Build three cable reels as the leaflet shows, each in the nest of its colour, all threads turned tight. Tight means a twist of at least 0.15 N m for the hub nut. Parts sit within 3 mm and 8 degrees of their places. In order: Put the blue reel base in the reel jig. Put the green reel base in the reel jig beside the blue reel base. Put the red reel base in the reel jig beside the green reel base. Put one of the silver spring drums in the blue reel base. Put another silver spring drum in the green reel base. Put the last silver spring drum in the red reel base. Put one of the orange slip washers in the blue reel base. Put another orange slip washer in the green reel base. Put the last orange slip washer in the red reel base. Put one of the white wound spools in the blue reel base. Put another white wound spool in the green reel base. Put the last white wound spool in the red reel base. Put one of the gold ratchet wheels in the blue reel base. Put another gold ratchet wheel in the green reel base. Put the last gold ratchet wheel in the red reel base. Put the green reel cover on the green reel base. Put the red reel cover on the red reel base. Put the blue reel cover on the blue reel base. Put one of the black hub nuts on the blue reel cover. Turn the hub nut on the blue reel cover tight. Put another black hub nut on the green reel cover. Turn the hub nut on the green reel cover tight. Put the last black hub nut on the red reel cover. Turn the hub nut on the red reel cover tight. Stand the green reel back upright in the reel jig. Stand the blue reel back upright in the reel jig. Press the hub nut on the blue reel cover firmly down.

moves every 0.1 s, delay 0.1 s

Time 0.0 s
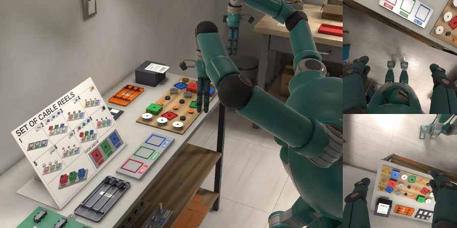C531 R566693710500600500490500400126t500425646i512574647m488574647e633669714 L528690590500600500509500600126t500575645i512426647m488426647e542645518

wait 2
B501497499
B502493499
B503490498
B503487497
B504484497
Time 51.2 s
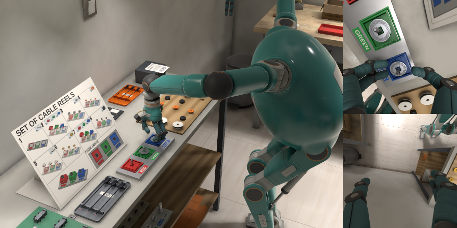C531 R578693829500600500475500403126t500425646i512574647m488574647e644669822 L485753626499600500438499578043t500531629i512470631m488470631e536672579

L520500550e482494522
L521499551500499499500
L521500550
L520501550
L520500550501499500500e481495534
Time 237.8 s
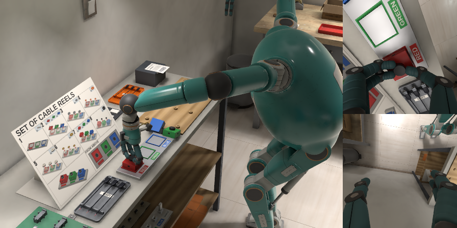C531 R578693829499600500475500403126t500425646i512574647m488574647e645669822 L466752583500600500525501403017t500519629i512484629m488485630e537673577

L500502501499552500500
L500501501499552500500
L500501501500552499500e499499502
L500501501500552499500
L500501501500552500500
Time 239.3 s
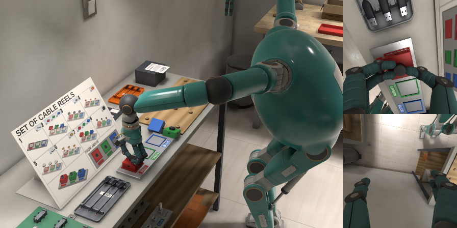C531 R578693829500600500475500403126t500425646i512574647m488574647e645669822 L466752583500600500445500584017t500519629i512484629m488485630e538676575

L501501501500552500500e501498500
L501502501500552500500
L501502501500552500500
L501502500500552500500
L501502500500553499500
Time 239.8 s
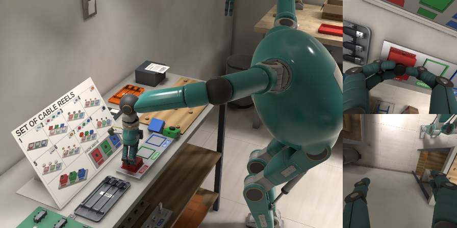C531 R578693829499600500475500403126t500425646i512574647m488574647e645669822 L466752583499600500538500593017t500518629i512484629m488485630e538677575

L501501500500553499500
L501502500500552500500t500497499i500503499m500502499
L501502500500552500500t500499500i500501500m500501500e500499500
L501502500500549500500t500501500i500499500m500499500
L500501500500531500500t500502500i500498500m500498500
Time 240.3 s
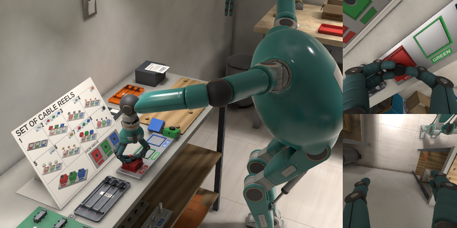C531 R578693829499600500475500403126t500425646i512574647m488574647e645669822 L466752583500600500598500521018t500519630i512483629m488484630e538677575

L500501500t500503500i500497500m500497500
Lt500503500
Li500499500
L500501500500496500500t500502500
L500500500500479500500m500499500
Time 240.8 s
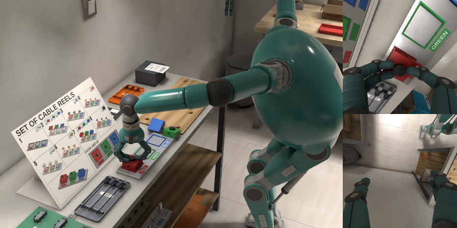C531 R578693829499600500475500403126t500425646i512574647m488574647e645669822 L466753583500600501600500505023t500522629i512481629m488481630e538678574

L500500500500459500500
L500500500500450500500
L500500500500448500500
L500500500500448500500e499496502
L500500501500448500500
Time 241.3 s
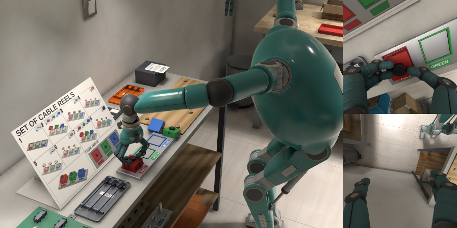C531 R578693829499600500475500403126t500425646i512574647m488574647e645669822 L466753583500600500560500580024t500522629i512481629m488481630e538677575

L499500501500448500500
L500500500500448500500t500499500i500499500m500499500
L500499500500447500500
L500499500500447500500
L499500500500448500500i500499501e500497502
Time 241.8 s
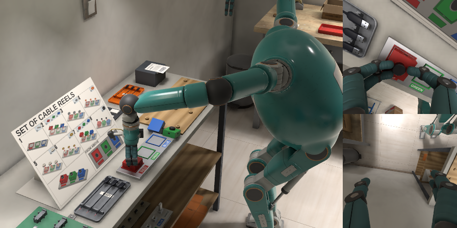C531 R578693829499600500475500403126t500425646i512574647m488574647e645669822 L466752583500600500468500595024t500522629i512480630m488480630e538677575

L499500500500448500500
L500499500500448500500
L500500499500448500500
L500500499500448500500e501497501
L500500500500448500500
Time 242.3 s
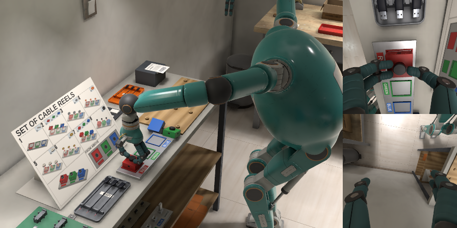C531 R578693829500600500475500403126t500425646i512574647m488574647e645669822 L466752583500600500404500527025t500522629i512479630m488480630e537676576

L500500500500448500500
L500500499500448500500
L500500499500448500500e501497501
L500500500500447500500
L500499501500448500500
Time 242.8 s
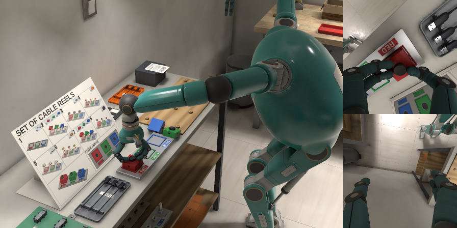C531 R578693829500600500475500403126t500425646i512574647m488574647e645669822 L466752583500600500417500444025t500522629i512479630m488480630e537675576

L501500500500448500500
L501500499500448500500e501496501
L501500500500448500500
L500499501500448500500
L500500500500448500500
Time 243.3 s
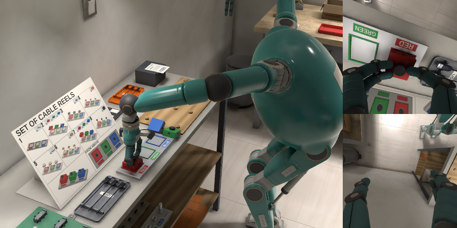C531 R578693829500600500475500403126t500425646i512574647m488574647e645669822 L466752583500600500510500400025t500522629i512479630m488480630e537673577

L500499500500448500500
L500499501500447500500t500496500i500504500m500504500e500496502
L500500501500447500500t500495500i500505500
L500500501500452500500i500505500m500505500
L500500500500470500500t500502500i500505500m500500501
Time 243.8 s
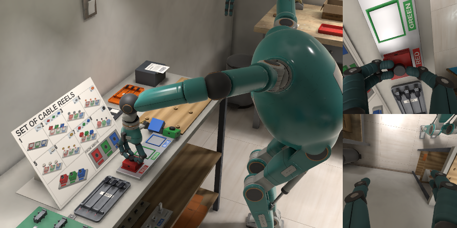C531 R578693829500600500475500403126t500425646i512574647m488574647e645669822 L466752583500600500587500450018t500518629i512483630m488482631e537672577

L500500500500489500500t500501500i500500499m500501500
Lt500498498i500501499m500503498
Lt500495498m500504498
L500500500500504501500t500497498m500503498
L500500500500521501500t500497499i500502499m500504499
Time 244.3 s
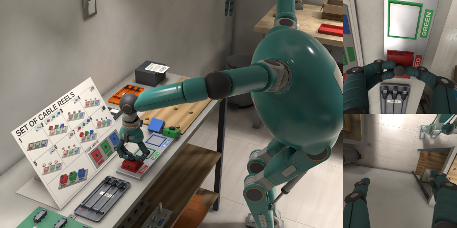C531 R578693829500600500475500403126t500425646i512574647m488574647e645669822 L466752583500600500590500457017t500518628i512485630m488483630e537672577

L500501500500541500500
L500501499500550499500
L501501499500552500500i500502500e500499500
L501502499500552500500t500496499
L500502500500552500500
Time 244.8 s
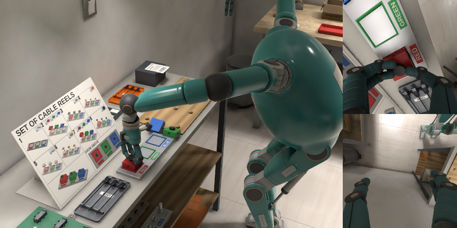C531 R578693829499600500475500403126t500425646i512574647m488574647e645669822 L466752583500600500526501403017t500518629i512486630m488483631e537673577

L500502500499552500500i500502499m500504498
L500501500499552500500m500505498
L500501500500553499500
L500501500500553499500
L500502500500552500500e500500500
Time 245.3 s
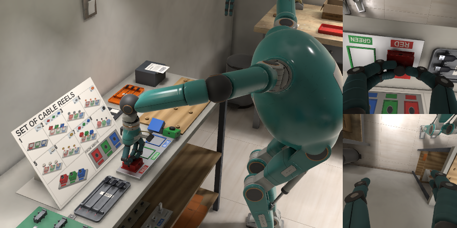C531 R578693829500600500475500403126t500425646i512574647m488574647e645669822 L466752582500600500435500424016t500518629i512486629m488484630e537675576

L500502500500552500500
L500501500500552500500
L500501501500552500500
L500501501500552500500
L500502501499553500500
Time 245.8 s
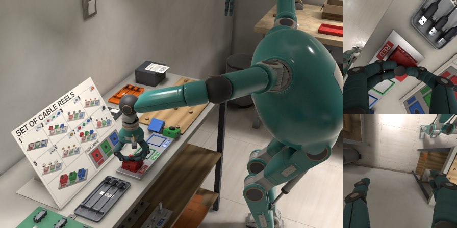C531 R578693829500600500475500403126t500425646i512574647m488574647e645669822 L466752582500600501400500501016t500518629i512486629m488484630e537676576

L500502500499553500500e500501500
L500501501500552500500
L500501501500552500500
L501502501500552500500
L501502501500552500500e500499500
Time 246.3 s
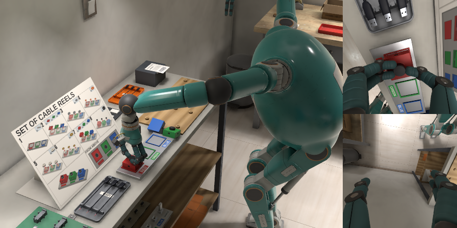C531 R578693829500600500475500403126t500425646i512574647m488574647e645669822 L465752583500600500445500583016t500518629i512486630m488484630e537677575

L501502501500552500500
L501501501500553500500
L501501500500553500500
L501502500500552500500
L501502500499552500500
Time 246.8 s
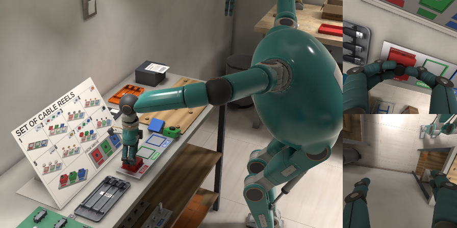C531 R578693829500600500475500403126t500425646i512574647m488574647e645669822 L465752583500600500546500589016t500518629i512486630m488484630e538677575

L501502500499552500500e501499500
L501502500500552500500t500497499m500503499
L501501500500552499500t500499500i500501500m500501500
L501501500500549499500t500501500i500499500m500499500
L501502500500531500500t500502500i500498500m500498500
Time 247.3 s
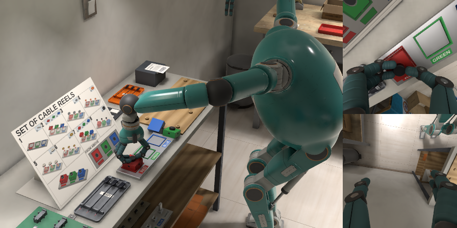C531 R578693829500600500475500403126t500425646i512574647m488574647e645669822 L466752583500600500598500522017t500518629i512485630m488483630e538678575

Lt500504500i500496500m500497500
L500500500500502500500t500503500
Lm500498500
Lm500498500
L499500500500496500500
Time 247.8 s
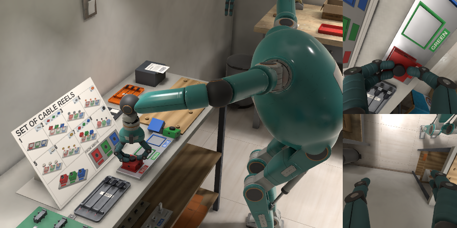C531 R578693829499600500475500403126t500425646i512574647m488574647e645669822 L466753583500600500600500503024t500522629i512482630m488481630e538678574

L499500500500478500500
L500500500500459500500
L500500500500450500500e499496502
L500500500500448500500
L499500500500448500500
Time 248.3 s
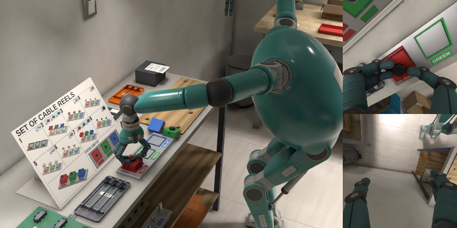C531 R578693829500600500475500403126t500425646i512574647m488574647e645669822 L466753583500600500574500567025t500522629i512481630m488479630e538677575

L499500499500448500500i500499500
L500500499500448500500
L500500500500448500500i500498501
L500500500500448501500e499496501
L500500500500448501500
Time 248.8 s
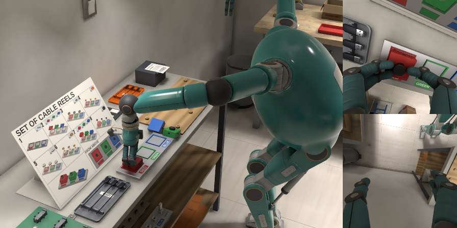C531 R578693829499600500475500403126t500425646i512574647m488574647e645669822 L466753583500600500487500599026t500522629i512480630m488479630e537677575

L500500500500448500500
L500500499500448500500
L500500499500448500500
L500500499500448500500
L500500500500448500500e499495503
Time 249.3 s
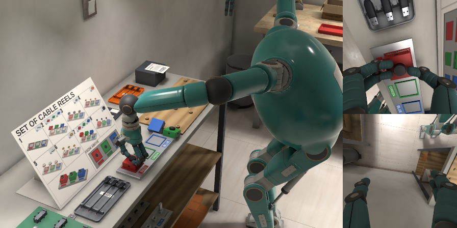C531 R578693829500600500475500403126t500425646i512574647m488574647e645669822 L466753582500600500411500545026t500522629i512480631m488479630e537676575

L500500500500448500500
L500499500500448500500
L500500500500448500500
L500500500500448500500
L501500500500448500500
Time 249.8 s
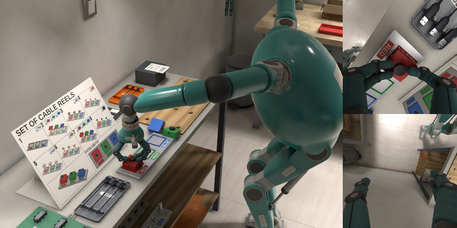C531 R578693829500600500475500403126t500425646i512574647m488574647e645669822 L466753583500600500408500461026t500522629i512480631m488479630e537675576

L501500500500448501500
L500500500500448501500e500496501
L500499500500448500500
L500499500501448500500
L501500500500448500500
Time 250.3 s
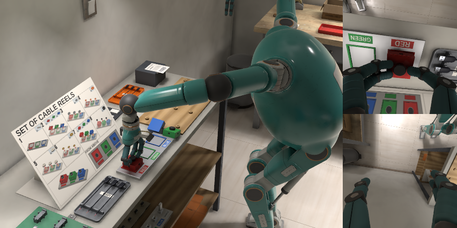C531 R578693829499600500475500403126t500425646i512574647m488574647e645669822 L466752583500600500480500402026t500522629i512479631m488479630e537674576

L501500500500447500500
L500500500500448500500e498496503
L500500500500448500500t500495501i500504500m500504501
L500499501500448500500i500505500
L500500500500451500500t500495500i500505500m500505500
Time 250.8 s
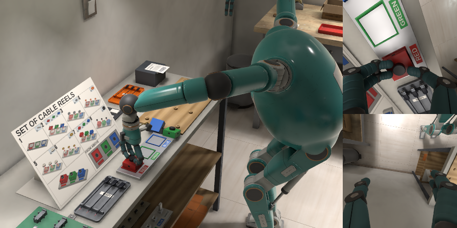C531 R578693829500600500475500403126t500425646i512574647m488574647e645669822 L466752583500600500576500436020t500519630i512482631m488482631e537672577

L500500500500469501500t500501500i500505500m500505500
Lt500500499i500501499m500501499
Lt500498498i500501499m500502499
Lt500495497i500502498m500503498
L500500500500504500500m500504498
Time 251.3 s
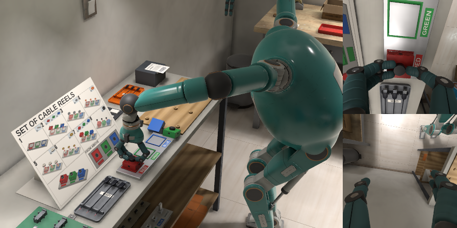C531 R578693829500600500475500403126t500425646i512574647m488574647e645669822 L466752583500600500591500459018t500519629i512484630m488483631e537672577

L500500500500521499500t500495498i500504498m500505498
L500501500500540499500
L500501500500550500500
L500501500500552500500e501501499
L500501500500553500500
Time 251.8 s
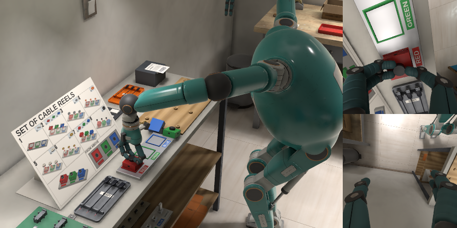C531 R578693829499600500475500403126t500425646i512574647m488574647e645669822 L466752583500600500552500415016t500518629i512485630m488483631e537673576

L500502500500553500500
L500502500500552500500
L500501500500552499500e500500501
L500501500500552499500
L500501500500552500500
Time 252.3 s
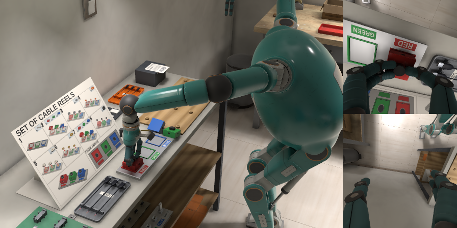C531 R578693829499600500475500403126t500425646i512574647m488574647e645669822 L466753582500600500450501413016t500518629i512485630m488484630e537674576

L500501500500552500500
L500501501499553500500
L500501501499553500500
L500501501500552500500e500498501
L500501500500552500500
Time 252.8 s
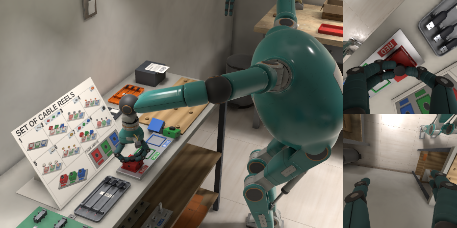C531 R578693829500600500475500403126t500425646i512574647m488574647e645669822 L466753582500600500401500483016t500518629i512485630m488484630e537675576

L500501501500552500500
L501501501500552500500
L501501501500552500500
L501501501500552500500
L501501501500553500500
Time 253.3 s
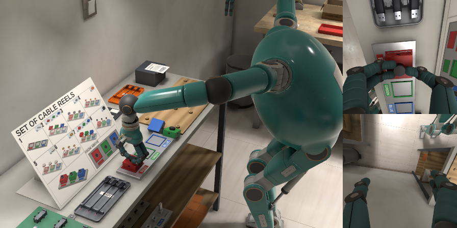C531 R578693829500600500475500403126t500425646i512574647m488574647e645669822 L465753583500600500430500571016t500518629i512485630m488484630e537676575

L501501500500553500500e499500500
L501502500500552500500
L501501500500552500500
L501501500500552500500
L501502500500552500500
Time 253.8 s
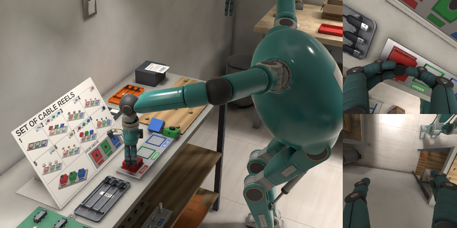C531 R578693829500600500475500403126t500425646i512574647m488574647e645669822 L466753583500600500529500596016t500518629i512485630m488484630e538677575

L501502500500552500500
L501501500500552500500e500499500
L501501500500552500500t500497499i500502499
L501502500500553500500t500499500i500501500m500501500
L501502499499549500500t500501500i500499500m500499500
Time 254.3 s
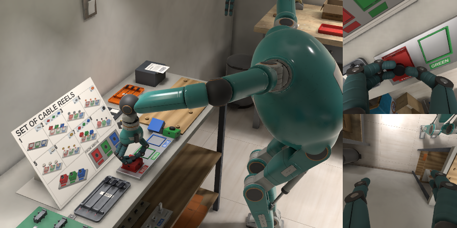C531 R578693829499600500475500403126t500425646i512574647m488574647e645669822 L466753583500600500592500539017t500518629i512485630m488484630e538678574

L501501499500531500500t500502500i500498500m500498500
L500501500t500503500i500497500m500497500
Lt500503500
L500501500
L500501500499496500500t500502500m500498501
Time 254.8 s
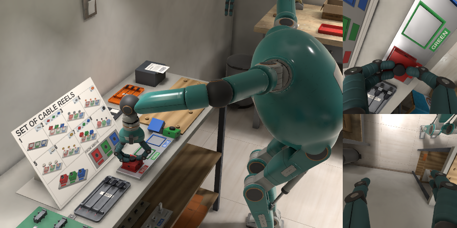C531 R578693829500600500475500403126t500425646i512574647m488574647e645669822 L466753583500600501600500503022t500521629i512482630m488482630e538678574

L500501500500479500500m500498501
L500501500500460500500i500499500m500498501
L500501499500450500500m500498501e498497502
L499501500500448500500
L499500500500448500500
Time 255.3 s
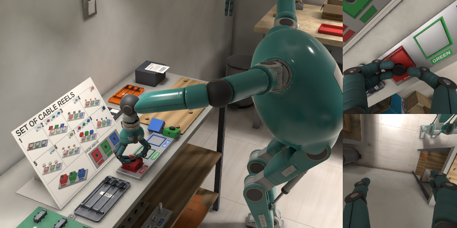C531 R578693829500600500475500403126t500425646i512574647m488574647e645669822 L466753583500600500581500558025t500522628i512481630m488480630e538677575

L499500500501448500500
L500500499501449500500t500499500
L500501500500449500500e499497502
L499501500500448500500
L499500500500448500500
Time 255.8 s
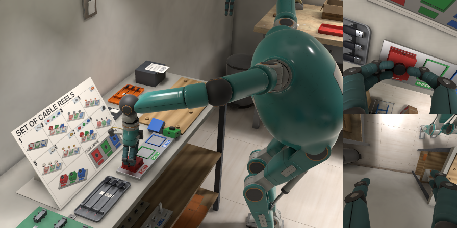C531 R578693829500600500475500403126t500425646i512574647m488574647e645669822 L466753583500600500499500600024t500522629i512481630m488479630e537677575

L500500499500449500500m500500501
L500500499500449500500
L500500499500448500500m500500501e501497501
L500500500500448500500m500500501
L500500500500449501500
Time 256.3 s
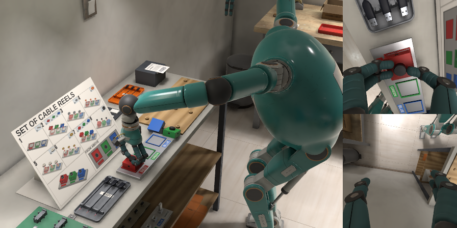C531 R578693829499600500475500403126t500425646i512574647m488574647e645669822 L466753583500600500412500548024t500522629i512481630m488479631e537676576

L500500499500449500500
L500500499500448500500e501497501
L500501500500448500500
L501500500500449500500m500501500
L501500500500449500500
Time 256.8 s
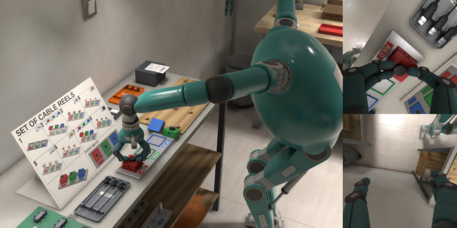C531 R578693829499600500475500403126t500425646i512574647m488574647e645669822 L466752582500600500410500456024t500522629i512481630m488480631e537675576

L501500500500448500500e499497501
L500500500500448500500i500499500m500499499
L500500501500448501500
L501500501500449500500t500496501i500503501m500505500
L501500500500449500500t500495501i500504501m500505500
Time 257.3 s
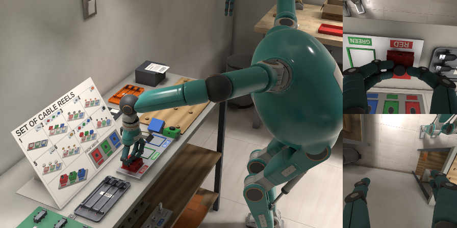C531 R578693829499600500475500403126t500425646i512574647m488574647e645669822 L466753582500600500475500403024t500521629i512480630m488480630e538674576

L500500500500452500500i500504501e499495503
L500500500500470500500t500502500i500505500m500499500
L500500500500489500500t500500499i500500499m500502499
L500500500t500497498i500501498m500504498
Li500501498
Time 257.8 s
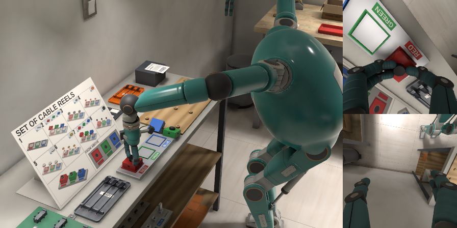C531 R578693829500600500475500403126t500425646i512574647m488574647e645669822 L466753583500600500530500405018t500519629i512485630m488482631e537673577

L500500500500503500500t500496498i500502499m500504498
L500500500500520500500t500492496i500505498m500508497
L500501500500539500500t500488493i500509496m500512494
L500501499500548500500t500488493
L500501499500549500500t500488494m500512494
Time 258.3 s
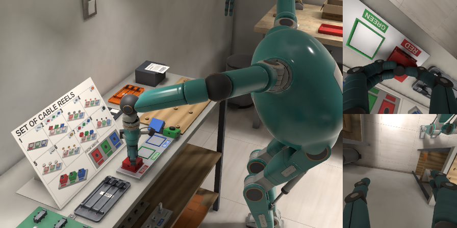C531 R578693829499600500475500403126t500425646i512574647m488574647e645669822 L466753582500600500483500401015t500517628i512486629m488483630e538674576

L500502499500549500500i500509496
L500502500500549500500t500487494m500513494
L500502500499549500500t500485492i500511495m500515493e498500501
L500502500499550500500t500484491i500512494m500516492
L500502500500550500500t500483490i500513493m500517491
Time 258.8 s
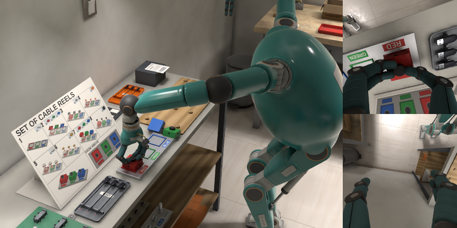C531 R578693829499600500475500403126t500425646i512574647m488574647e645669822 L466753582500600500416500445015t500517629i512487629m488483631e538675576

L500502500500549499500
L500502501499549500500
L500502501499549500500
L500502501500550500500
L500502501500548500500e499499501
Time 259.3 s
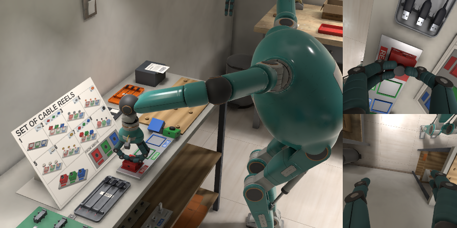C531 R578693829500600500475500403126t500425646i512574647m488574647e645669822 L465753582500600500406500533015t500517629i512487629m488483631e537676575

L500502501500540500500
L501502501500532500500
L501502501500528500500
L501502501500527500500
L501502501500527500500
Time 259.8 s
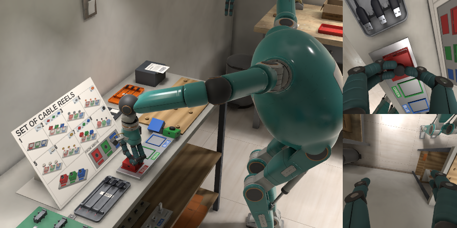C531 R578693829500600500475500403126t500425646i512574647m488574647e645669822 L465753582500600500446500584015t500517629i512487629m488483631e537676576

L501502501500527500500
L501502501500527500500
L501502501500528500500
L501502501500528500500
L501502501500526500500
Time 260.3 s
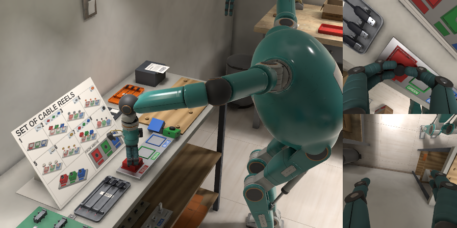C531 R578693829499600500475500403126t500425646i512574647m488574647e645669822 L465753583500600500494500600015t500517629i512486630m488484631e537677575

L501502500500520500500
L501502500500513500500
L501502500500510500500
L501502501500510500500e500497501
L500500500500498500500
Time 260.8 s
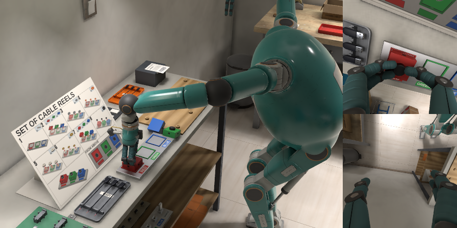C531 R578693829500600500475500403126t500425646i512574647m488574647e645669822 L465752583500600500523500597015t500517629i512486630m488484631e537677575

hold
hold
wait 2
Lt500488494i500510495m500512493
L500500500500499500500t500496498i500503498m500504498
L500500500500498500500t500501500i500499500m500499500
